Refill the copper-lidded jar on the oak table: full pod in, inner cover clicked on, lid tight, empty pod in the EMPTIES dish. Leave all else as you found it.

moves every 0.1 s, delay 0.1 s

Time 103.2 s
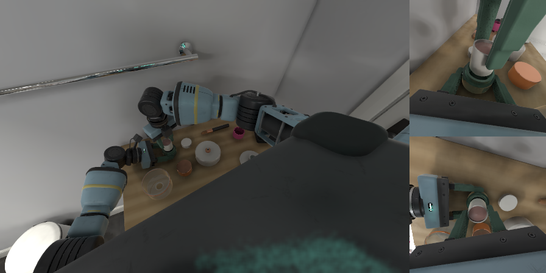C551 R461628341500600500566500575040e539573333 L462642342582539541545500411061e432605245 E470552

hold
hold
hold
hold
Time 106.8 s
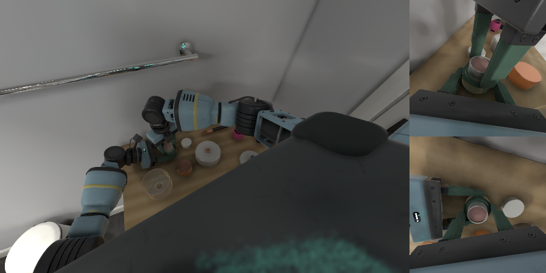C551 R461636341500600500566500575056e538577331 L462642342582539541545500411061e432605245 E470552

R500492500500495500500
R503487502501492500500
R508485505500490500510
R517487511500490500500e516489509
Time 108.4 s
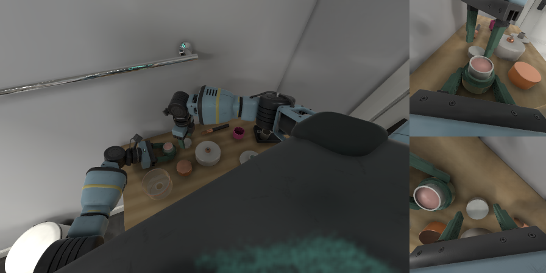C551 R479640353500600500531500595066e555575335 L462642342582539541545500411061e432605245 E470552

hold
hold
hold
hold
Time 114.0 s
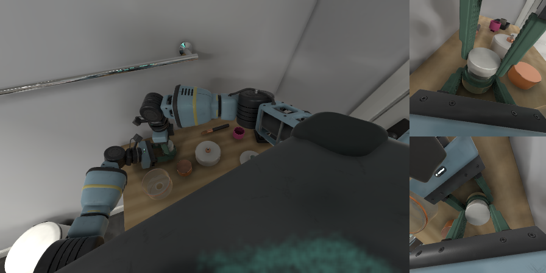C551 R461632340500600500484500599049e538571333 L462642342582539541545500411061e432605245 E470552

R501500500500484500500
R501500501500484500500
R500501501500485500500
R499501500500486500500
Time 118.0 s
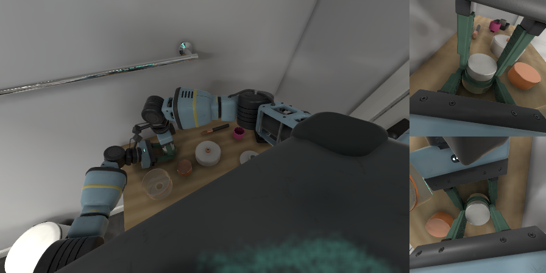C551 R461635340500600501454499589049e538572333 L462642342582539541545500411061e432605245 E470552

hold
hold
R500500500
R500501500499500500517
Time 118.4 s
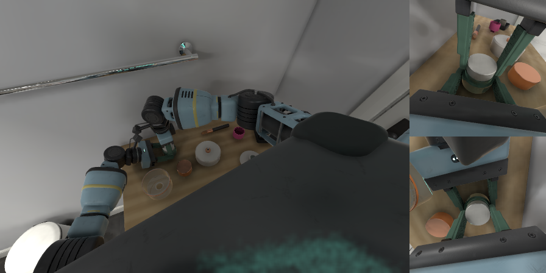C551 R461635340500600501454499589049e538572333 L462642342582539541545500411061e432605245 E470552

hold
hold
hold
R501501500500499500500
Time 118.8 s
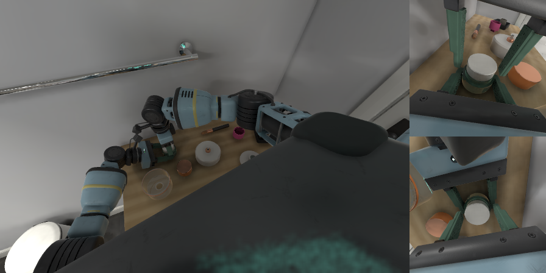C551 R461635341500600500454500589066e538572333 L462642342582539541545500411061e432605245 E470552

R501498500500494500500
R501493499500488500500e500492503
R502485497500484500500
R506480493500481500509
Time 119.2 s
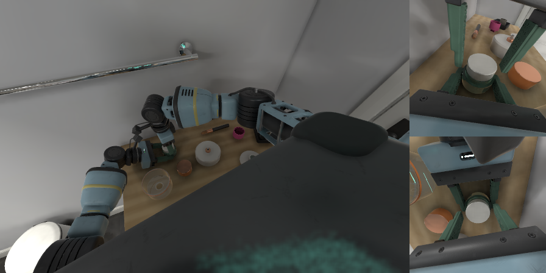C551 R462632340500600500441500581066e539569334 L462642342582539541545500411061e432605245 E470552

R515483482500480500500
R524489473500480500500
R529500467500480500500
R530510466500481500500
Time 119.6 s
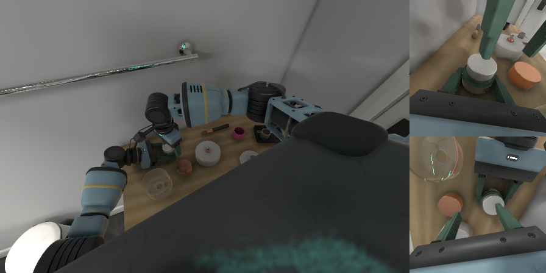C551 R471628330499600501420499560075e548568337 L462643342582539541545500411061e432605245 E470552

R526516469500481499500
R520517476499481499500e514504500
R513515485499483500500
R507512492500486500500
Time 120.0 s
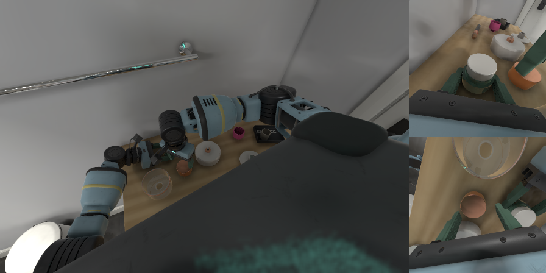C551 R480634320500600500407500536075e555571337 L462642342582539541545500411061e432605245 E470552

R503508497500492499500
hold
hold
R500500500500500500500
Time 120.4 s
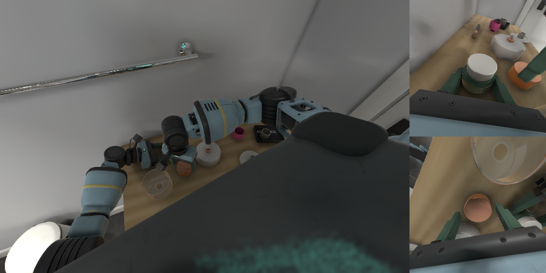C551 R480636319500600500404500529075e555571337 L462643342582539541545500411061e432605245 E470552

hold
hold
hold
hold
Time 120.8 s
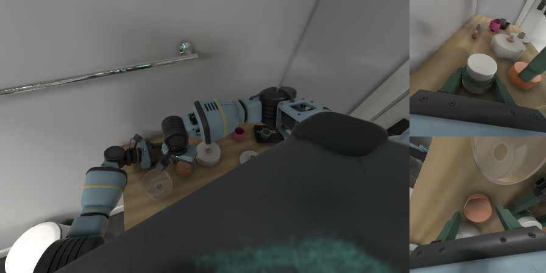C551 R480636319500600500404500529075e555571337 L462643342582539541545500411061e432605245 E470552

hold
hold
hold
hold
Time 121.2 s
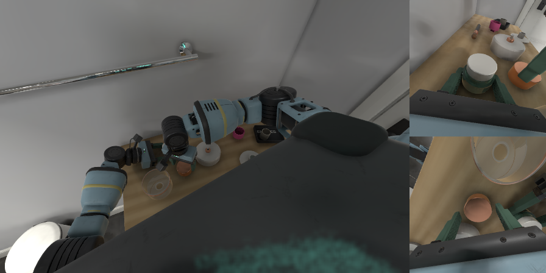C551 R480636319500600500404500529075e555571337 L462643342582539541545500411061e432605245 E470552

hold
hold
hold
R500505501
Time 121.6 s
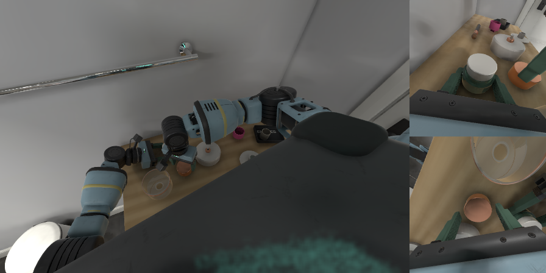C551 R480636319500600500404500529075e555571337 L462643342582539541545500411061e432605245 E470552

R500510501
R500511500
R500508500
R500505500
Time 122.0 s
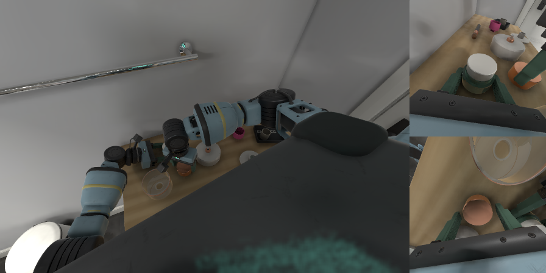C551 R480640319500600500404500529075e555573336 L462643342582539541545500411061e432605245 E470552

R500503500
hold
hold
R500500500500500500460
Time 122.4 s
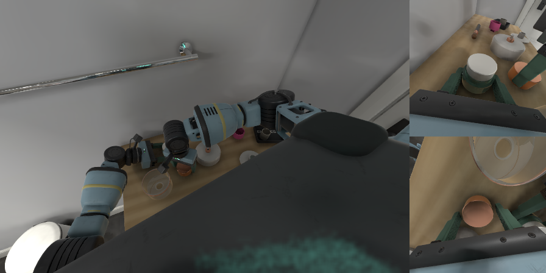C551 R480641319500600500404500529075e555573336 L462643342582539541545500411061e432605245 E470552

R500500500500500500460
R500500500500500500460
R500500500500500500490
R500499500500500500490
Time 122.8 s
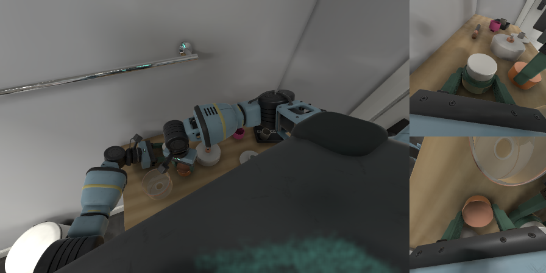C551 R480641319500600500404500529060e555573336 L462643342582539541545500411061e432605245 E470552

R500496500500500500490
R499492500500499500500
R499485501500494500500
R498479503499488500500
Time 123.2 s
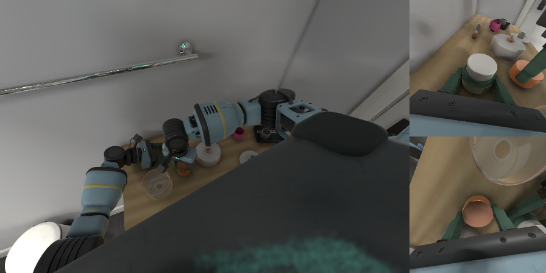C551 R480638319500600500403500525060e555572336 L462643342582539541545500411061e432605245 E470552

R494473508499484500500
R489470513500482500500
R482473520500481500500
R477479525500480500500
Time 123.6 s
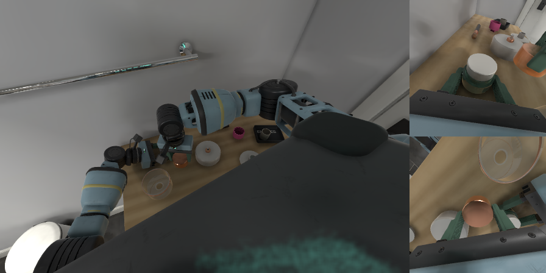C551 R475626325500600500400500500060e552565338 L462643342582539541545500411061e432605245 E470552

R475488529500480500500
R474495530500480501500
R477502527500480501500
R481507521500481501500e481496497
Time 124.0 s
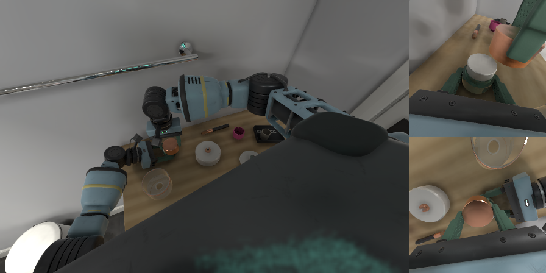C551 R465623337500600499404500470060e542562337 L462643342582539541545500411061e432605245 E470552

R488509514501483500500
R494508508501485500500
R497505503500491501500
hold
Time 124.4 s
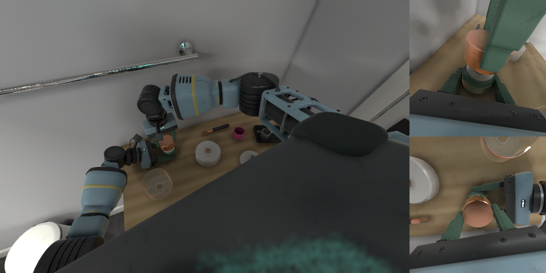C551 R461626340500600500413500451060e538561336 L462642342582539541545500411061e432605245 E470552

hold
hold
hold
hold
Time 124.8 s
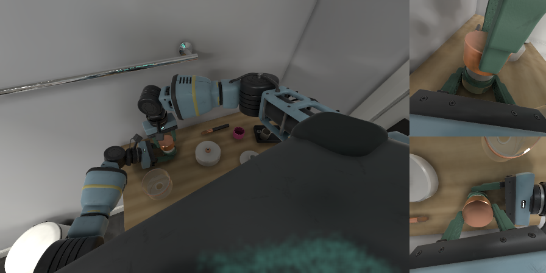C551 R461626341500600500413500451060e538561336 L462642342582539541545500411061e432605245 E470552

hold
hold
hold
hold
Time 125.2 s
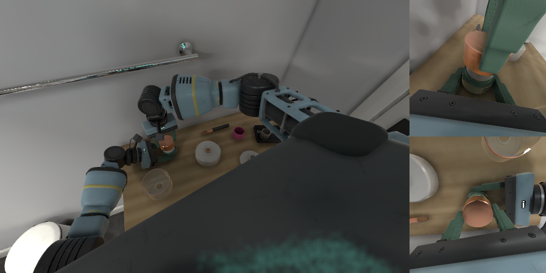C551 R461626341500600500413500451060e538561336 L462642342582539541545500411061e432605245 E470552

hold
R501503499
R501506499
R500510500
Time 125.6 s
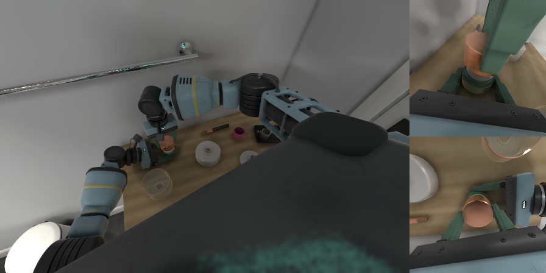C551 R462627340500600500413500451060e539562336 L462642342582539541545500411061e432605245 E470552

R500511500
R500510500
R500508500500499500500
R500504501500492500500
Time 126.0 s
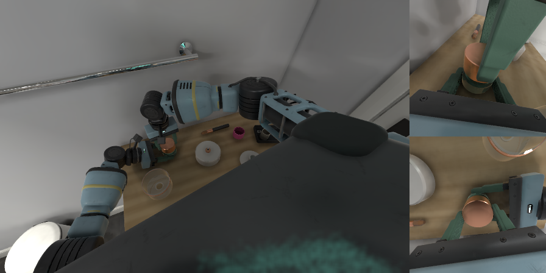C551 R461632340500600500413500451060e538564336 L462642342582539541545500411061e432605245 E470552

R499502501500485500500
R499500500500482500500
R499500499500482500500
R499500498500482500500
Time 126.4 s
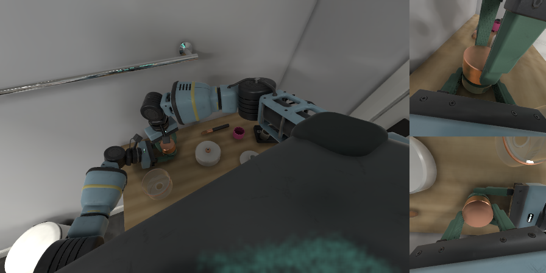C551 R461632340500600500427500431060e538564335 L462642342582539541545500411061e432605245 E470552

R500500498500482500500
R501500499500482500500
R502500499500482500500
R502500500500482500500
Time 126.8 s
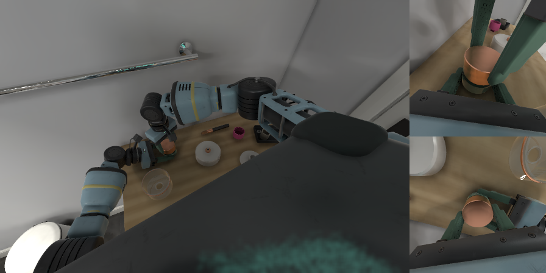C551 R461632340500600500448500414060e538564336 L462642342582539541545500411061e432605245 E470552

R501500501499482500500e500496501
R500501501499482500500
R500501500500484500500
R500500500500490500500
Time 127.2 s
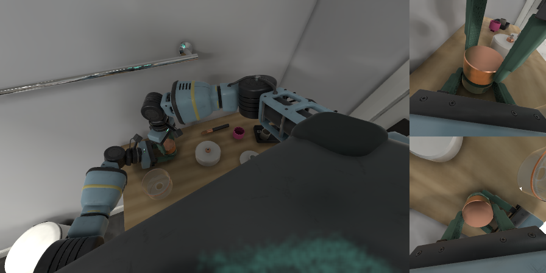C551 R461632340500600500472500404060e538563336 L462642342582539541545500411061e432605245 E470552

hold
hold
hold
hold
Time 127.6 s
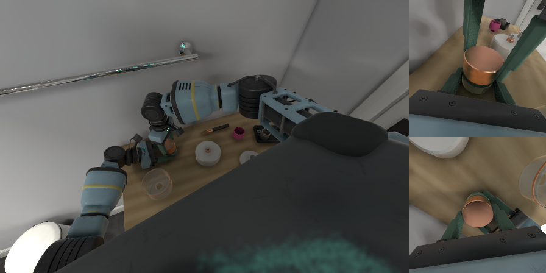C551 R462632340500600500475500403060e538563336 L462642342582539541545500411061e432605245 E470552

hold
R500502500
R500504500500503500500
R500504500500522500500
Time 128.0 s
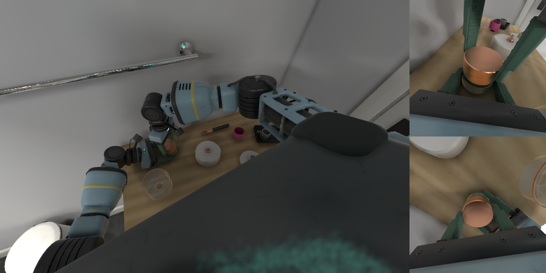C551 R461633341500600500474500404061e538563336 L462642342582539541545500411061e432605245 E470552

R500502499500543500500
R500502500500554500500e500504499
R500502500500556500500
R500502500500556500500
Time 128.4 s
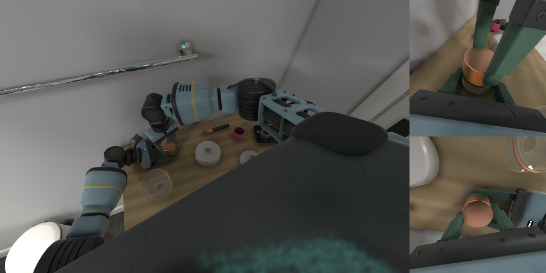C551 R461633340500600500418500443060e538565335 L462642342582539542545500411061e432605245 E470552

R500502500500556500500
R500502500500556500500e500505499
R500502500501556499500
R500502500501556499500
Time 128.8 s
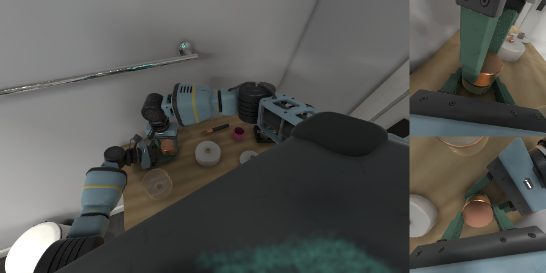C551 R461633340500600499402500522060e538567335 L462642342582538542545500411061e432605245 E470552

R500502500501556500500
R501502500501556500500
R501502500500556499500e500505498
R501502500500556499500
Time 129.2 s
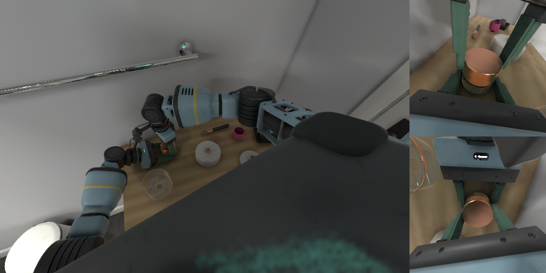C551 R461633340499600500449500586060e539570334 L462642342582539542545500411061e432605245 E470552

R501502500500556499500
R501502500500556499500
R501502500500556499500
R501502500500555499500e499507497
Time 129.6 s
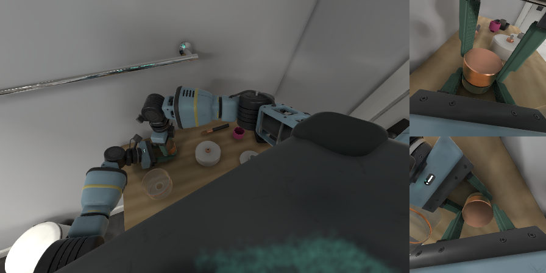C551 R461634341499600500528500596060e539574332 L462642342582538541545500411061e432605245 E470552

R501502500500556499500
R501502500500556499500
R501502500500556499500
R501502500500556499500e498508496
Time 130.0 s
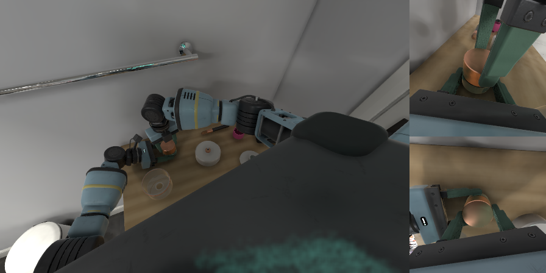C551 R461634341499600500589501545060e539578331 L462642342582539541545500411061e432605245 E470552

R501502500500556499500
R501502500500556499500
R500502500500555499500
R500502500500555499500e497509494
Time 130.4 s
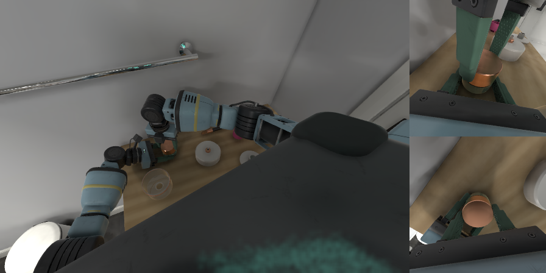C551 R461634340500600500594501466060e538582329 L462642342582539541545500411061e432605245 E470552

R500502500500556500500
R500502500500556500500
R500502500500552500511
R500502500500533500500e498505496
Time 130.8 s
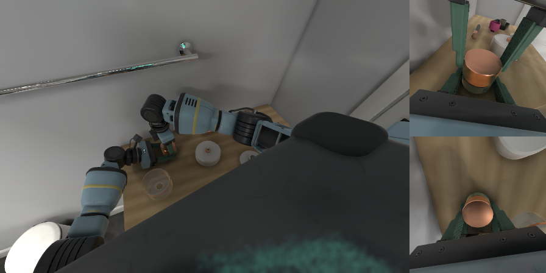C551 R461634340500600500541501409066e537586326 L462642342582539541545500411061e432605245 E470552

hold
R500500500500502500500
R501500500499497500500
R500500500499477500500
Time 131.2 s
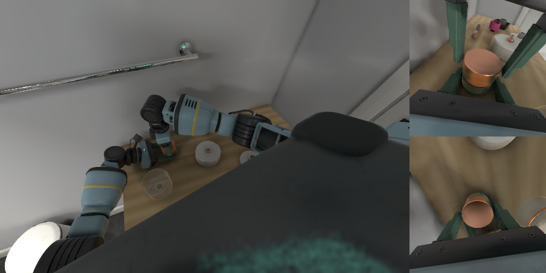C551 R461634340500600500533500405071e537586325 L462642342582539541545500411061e432605245 E470552

R500499500500456500500
R500499500500446500500
R500499500500445500500e502487508
R500500500500445500500
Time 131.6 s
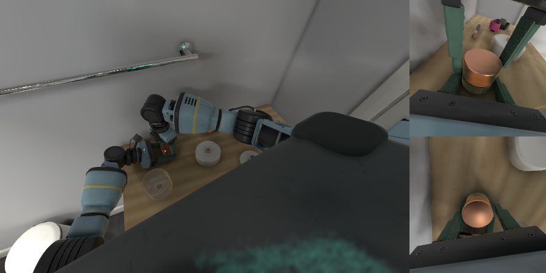C551 R461634340500600500587500450071e538582328 L462642342582539541545500411061e432605245 E470552

R500499500500444500500
R500500500499444500500
R500499500499444500500e501489506
R500500500500445500500
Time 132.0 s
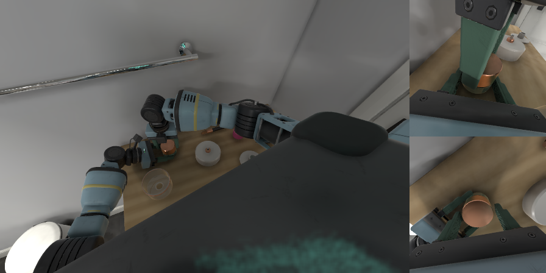C551 R461634340500600500596500529071e538578331 L462642342582539541545500411061e432605245 E470552

R500500500500444500500
R500500500500445500500
R500500500500445500500e501490504
R500500500500444500500
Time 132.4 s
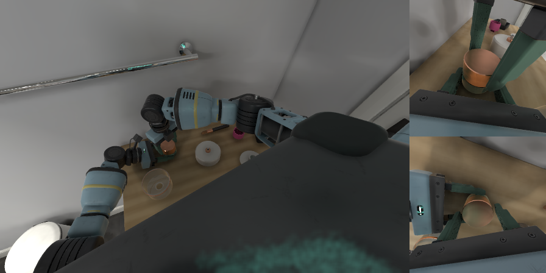C551 R461634340500600500544500590071e539574332 L462642342582539541545500411061e432605245 E470552

R500499500499444500500
R500500499499444500500
R500500500500445500500e500491504
R500500500500445500500
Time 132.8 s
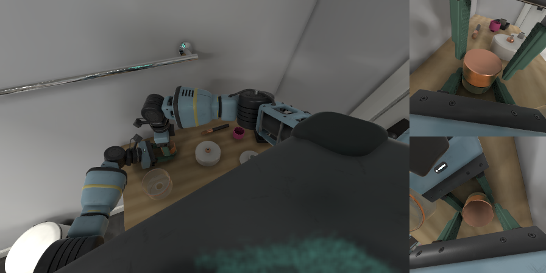C551 R461634340500600500464500593071e538571334 L462642342582539541545500411061e432605245 E470552

R500500500500444500500
R500500500500444500500
R500500500500445500500
R500499500500445500500e499491502
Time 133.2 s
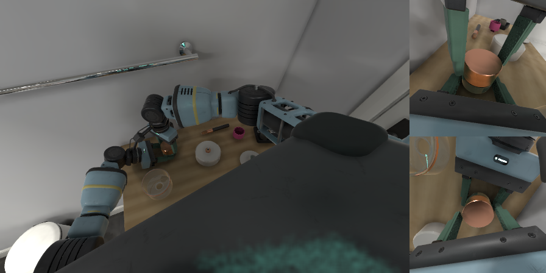C551 R461634340500600500407500537071e538568334 L462642342582539541545500411061e432605245 E470552

R500500500500444500500
R500500500499444500500
R500501500499449500500
R500500500500468500500
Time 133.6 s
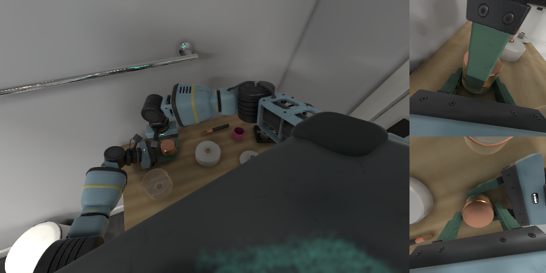C551 R461634340500600500409500459071e538566335 L462642342582539541545500411061e432605245 E470552

R500500500500487500500
hold
R500500500500500500460
R500500500500501500460
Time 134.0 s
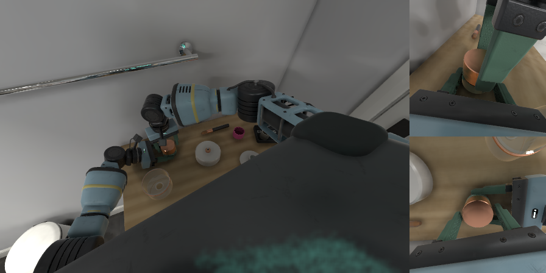C551 R461634340500600500414500449069e538566335 L462642342582539541545500411061e432605245 E470552

R500500500500501500460
R500500500500500500490
R500500500500500500490
R500500500500500500490
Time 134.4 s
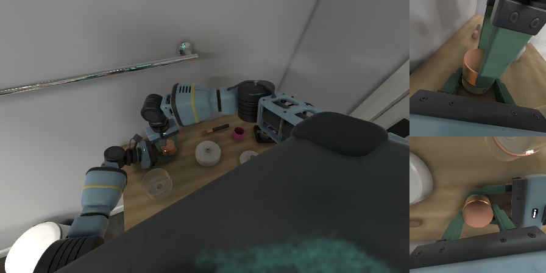C551 R461634340500600500414500449061e537566335 L462642342582539541545500411061e432605245 E470552

hold
hold
hold
hold
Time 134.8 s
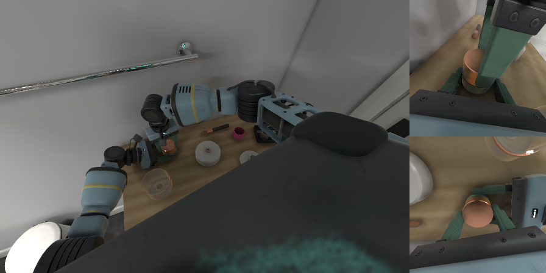C551 R461634340500600500414500449061e537566335 L462642342582539541545500411061e432605245 E470552

hold
hold
R500500500500521500500e501499501
R500500500500541500500
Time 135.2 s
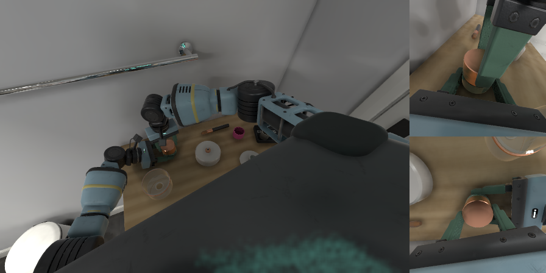C551 R461634340500600500409500459061e537566335 L462642342582539541545500411061e432605245 E470552

R500500500500549500500
R501500500501550500500
R501500500501550500500
R500500500500550500500e501503498
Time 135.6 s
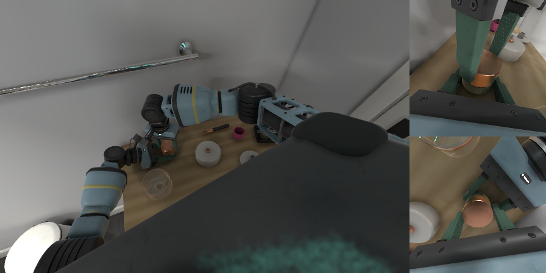C551 R461634340500600500405500531061e538568334 L463642341582539541545500411061e432605244 E470552

R500500500500550500500
R500500500500550499500
R501501500500550499500
R500500500501550499500
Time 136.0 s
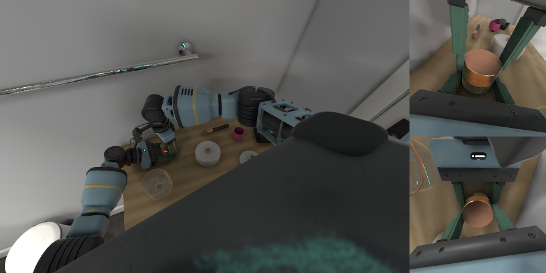C551 R461634340499600499450500587061e538571334 L462643342582539541545500411061e432605245 E470552

R501500500501550499500e500504499
R500500500500550500500
R500500500500550500500
R500500500500550499500
